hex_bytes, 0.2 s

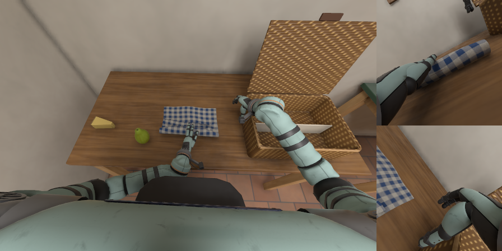R 232 529 404, -3 99 17, -19 -17 97, 74, tips 12 -4 105, 18 83 105, 3 83 105. L 26 660 300, 33 84 43, 9 43 -90, 26, tips 46 -87 63, 22 -121 81, 4 -131 83. Base. Camera 652, 0 86 52, 100 0 0

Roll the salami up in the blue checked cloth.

7FF7FC7FE8008008001168008008008008008008008008007F86A18E2800800800B02800800800800800800800800800800800800
